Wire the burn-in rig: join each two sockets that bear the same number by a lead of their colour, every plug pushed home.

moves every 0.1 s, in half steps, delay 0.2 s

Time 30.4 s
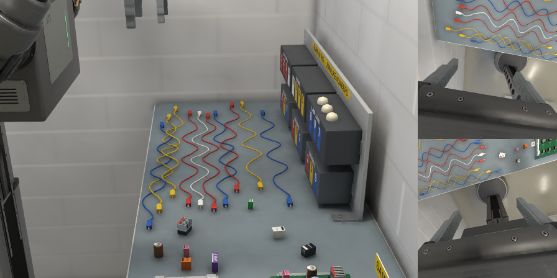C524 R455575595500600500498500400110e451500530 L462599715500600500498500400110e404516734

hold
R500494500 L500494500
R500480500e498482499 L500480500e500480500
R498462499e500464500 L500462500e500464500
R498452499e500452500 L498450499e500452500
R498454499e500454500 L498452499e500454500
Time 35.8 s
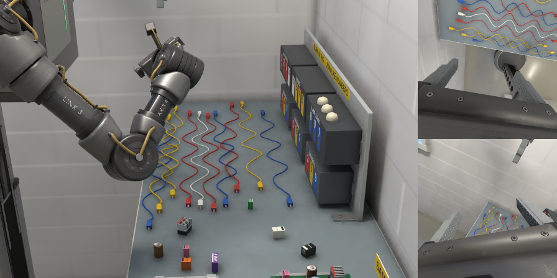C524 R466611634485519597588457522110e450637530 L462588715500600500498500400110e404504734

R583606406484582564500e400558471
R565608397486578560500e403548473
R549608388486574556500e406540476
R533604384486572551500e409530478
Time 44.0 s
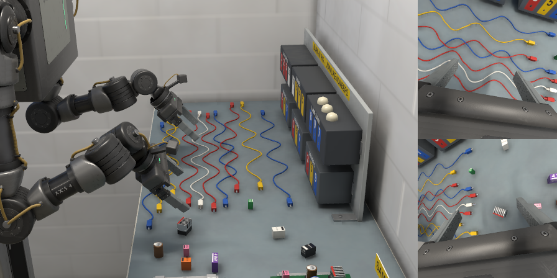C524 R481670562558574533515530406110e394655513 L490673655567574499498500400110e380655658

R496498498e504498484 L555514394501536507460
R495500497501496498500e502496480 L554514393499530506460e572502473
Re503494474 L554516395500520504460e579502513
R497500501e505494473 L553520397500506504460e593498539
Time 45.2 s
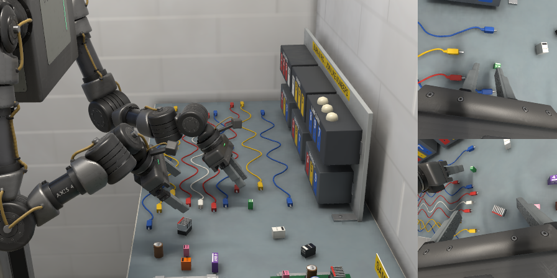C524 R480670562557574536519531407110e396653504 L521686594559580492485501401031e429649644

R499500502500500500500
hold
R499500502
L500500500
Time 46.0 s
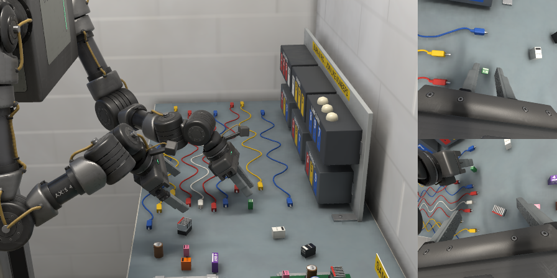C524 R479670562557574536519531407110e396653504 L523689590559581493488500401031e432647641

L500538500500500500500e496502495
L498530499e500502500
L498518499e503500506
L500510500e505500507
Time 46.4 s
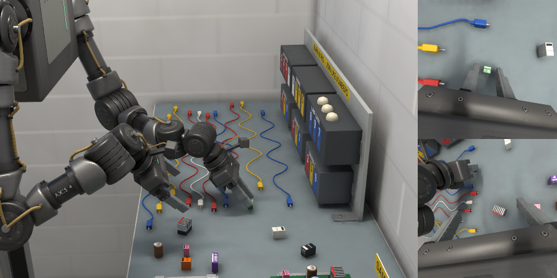C524 R479670562557574536519531407110e396653504 L523696590559580493488500401031e432647642

Le505498507
L501500503
hold
L500500500500500500479
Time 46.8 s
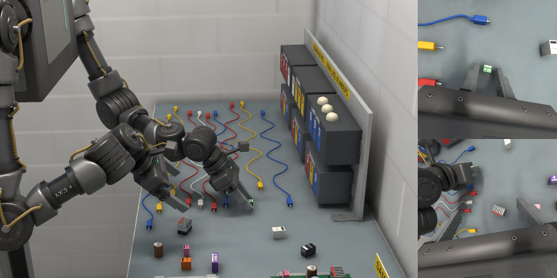C524 R480670562557574536519531407110e396653504 L523698590559580493488500401031e433647643

hold
hold
hold
hold
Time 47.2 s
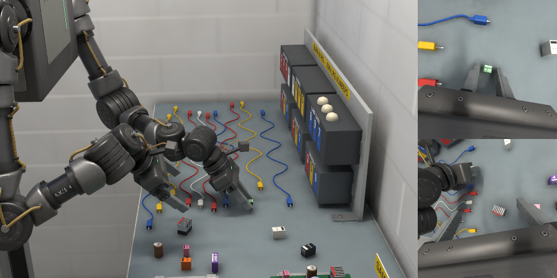C524 R479670562557574536519531407110e396653504 L523698590559580493488500401015e433647643

hold
L500500500500500500496
L500500500500500500505
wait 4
L498478499
L499454502
L502436505
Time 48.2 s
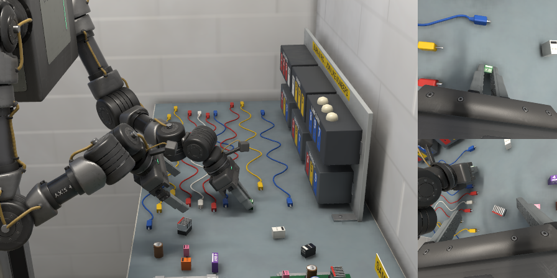C524 R479670562557574536519531407110e396653504 L523697590559581493488500401014e433647643

L507426513
L517418527
L526410544
L534406555
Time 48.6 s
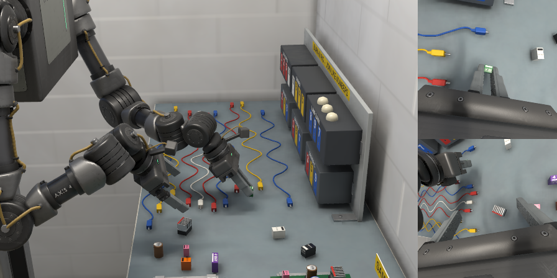C524 R479670562557574536519531407110e396653504 L524684592559580493488500401014e436646647

L537404558
L538404559500502500500
L540404560
L537404561
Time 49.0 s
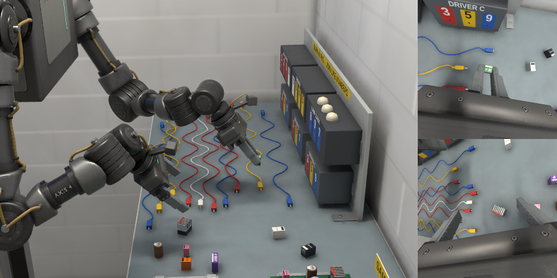C524 R480670562557574536519531407110e396653504 L531665603559580493488500401014e443643653

L538404559501500498500
L538404559
L540406560
L544416565
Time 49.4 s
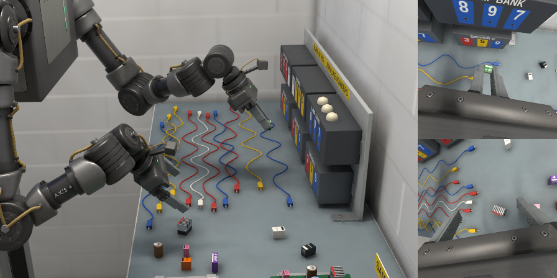C524 R479670562557574536519531407110e396653504 L539645615559580492487500401014e450638654

L551432569
L565452578500498500500
L573472583500496500500
L579482588500494500500
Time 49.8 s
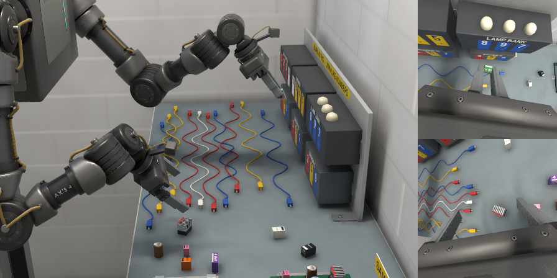C524 R479670562557574536519531407110e396653504 L548629628559580492487500401014e459631653

L581486589503494499500
L581486589503494499500
L573492583
L555510562500496500500
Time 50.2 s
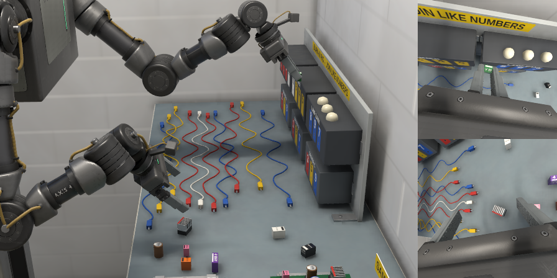C524 R480670562557574536519531407110e396653504 L564626646559581494490500401014e468622653

L534530541
L516544520
L507548508501498498500
L500542500
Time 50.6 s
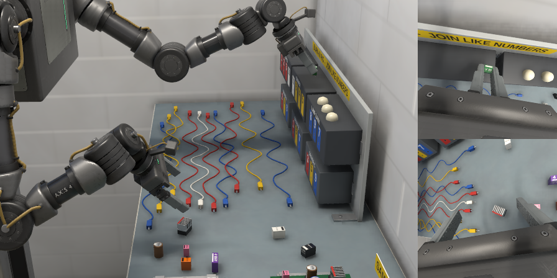C524 R480670562557574536519531407110e396653504 L574629657559581495492500400014e472617654

L498528499
L500514500
hold
hold
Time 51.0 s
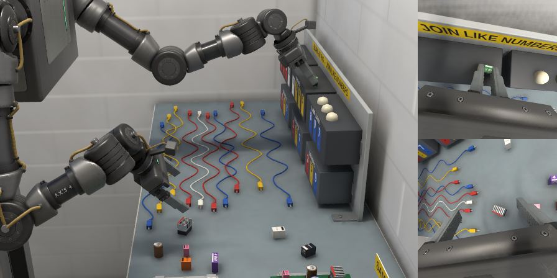C524 R479670562557574536519531407110e396653504 L574636657559580496493500400014e470619653

hold
L498498499500500500513
hold
L500500500
hold
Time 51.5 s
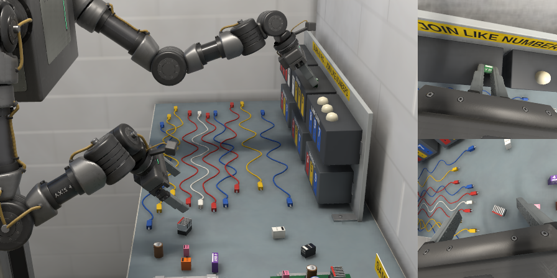C524 R480670562557574536519531407110e396653504 L574636657559580496493500400014e470619653

hold
hold
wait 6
L488482501498500495500
L474468502499500488500
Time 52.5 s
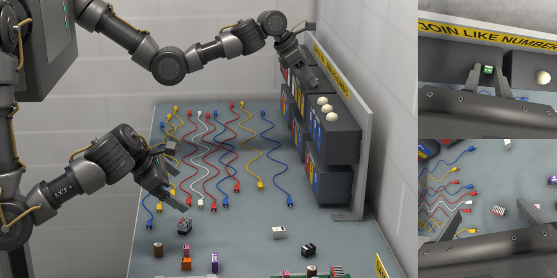C524 R480670562557574536519531407110e396653504 L575636657559580496493500400027e470619653

L452462501499498481500
R498498499 L436468501500496479500
R498498495 L419480502498494478500
R500496484501500498500 L413490505499494481500
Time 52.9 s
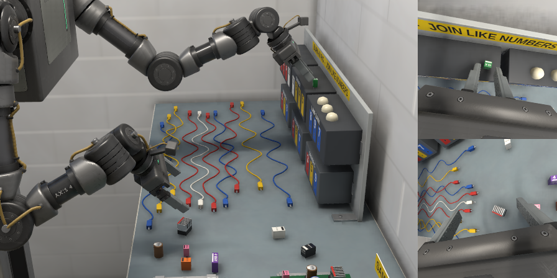C524 R480670562557574536519531407110e396653504 L568630658566575496493500400027e462628653

R500488457501502494500 L419496511
R498482428501504489500 L433494518500498500500
R498476408502504488500 L444490524501498507500
R498474399502504488500e444472436 L451490528501498512500
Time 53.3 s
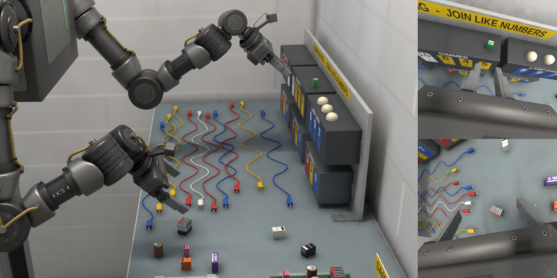C524 R479668556559572536519531407110e392651498 L552628659574567497496500400027e450639656

R500474407502504488500e449474447 L461490526501500512500
R498482428503504490500e456478465 L472494523500500509500
R499490461 L483496514501500507500
R500496487
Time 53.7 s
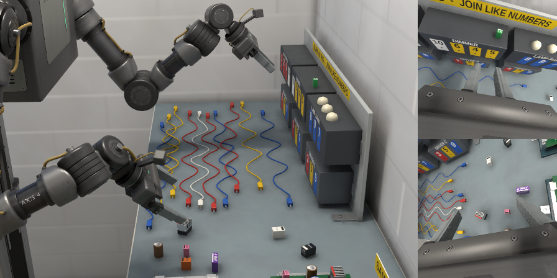C524 R479664537566566535519531407110e382646487 L542626664569572498497500400027e449640661

R503498499
hold
R500500500
B504500504
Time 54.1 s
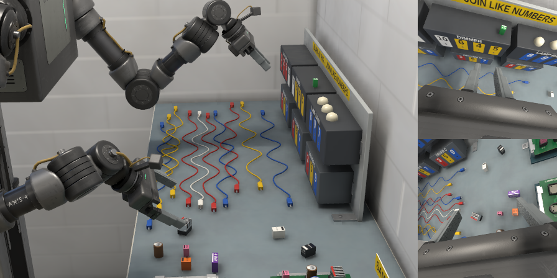C524 R479663534567565535519531407110e381645485 L541626665568574498497500400027e449639662

B516500517
B533501535
L510508506 B547502550
R517506506499498502500 L516512508 B553503556
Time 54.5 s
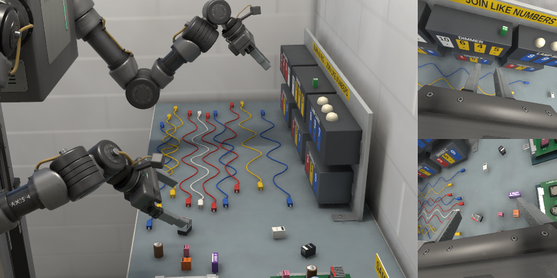C524 R483662536567564537522531407110e392645486 L541624670568573501500500400027e452639666

L510508507 B551503554
B542502544
B527501526
R484494494 L485488493500500497500
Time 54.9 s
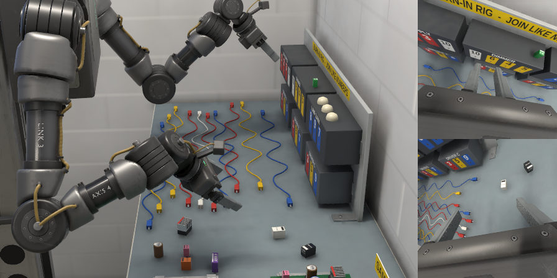C524 R515663556559565547536531412110e429645490 L551627697566574511516500401027e461639677

R488496492501502498500 L491490489
hold
hold
hold
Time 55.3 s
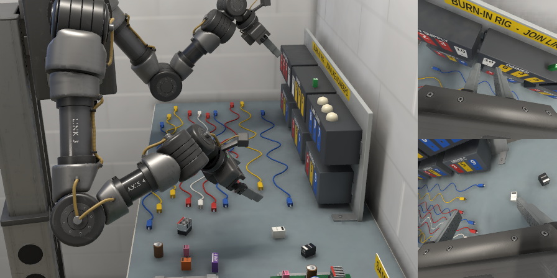C524 R518663559558565549538531413110e432645491 L551625701567573512518500402027e462639678

hold
hold
hold
hold
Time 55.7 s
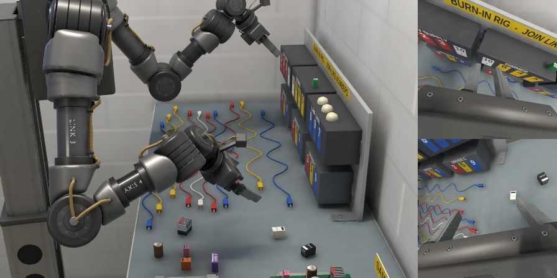C524 R519663560558565549538531413110e432645491 L552626701567574512519500402027e462639678

hold
R498502536499504504500 L493514523500492500500
R497502571499510510500 L485528545500482500500
R494502603500514513500 L477538564500474500500
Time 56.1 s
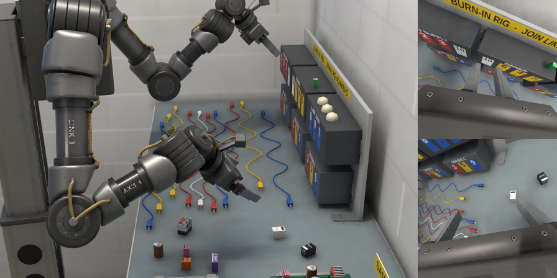C524 R518663560559565549538531413110e433646493 L551625701567573513519500402027e461640679

R491502611500516513500 L476542571500472500500
R489504617501516514500 L473544574501470498500
R489504617501516514460 L473544572501470498510
R492504617503516515460e548514597 L473544572500470500500
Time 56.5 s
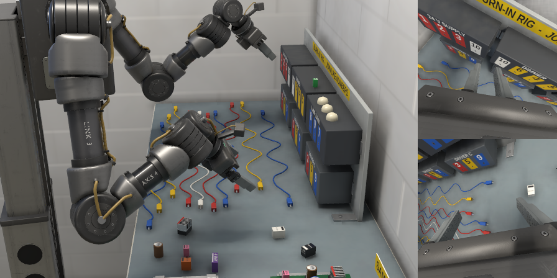C524 R517663580557570543526534410110e445652511 L547633714563573524536500407027e453642689

R492504617503516515460e573496565 L474542573498470499500
R490506616503516515460e591486557 L474544573500468500500
R491508611504516514460e582484573 L474542570501470498500
R493508610504516514471e566484586 L474544570501470498500
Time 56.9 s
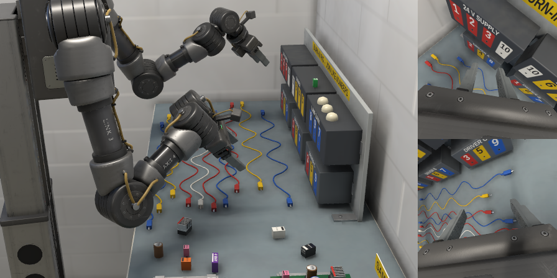C524 R515664604555575537512537408073e459653527 L541642729557573537555499417037e445642700

R494508603502516513500e556480585 L474546573500472500500
R503514571497522510500e548478567 L480546570499474502500
R513522535492528506500e541480551 L482550564497476503500
R523530504488532505500 L487552558497480503500
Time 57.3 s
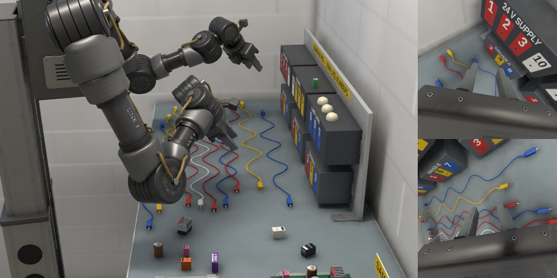C524 R514666625552579532497539408037e471648543 L536651743548573549571500430037e441641706

R527534487485534505500 L490554557497482503500
R528534482482534506500 L490556557497482503500
R527534484482534506500 L490554560497482503500
R529534485484536507500 L489556562497482503500
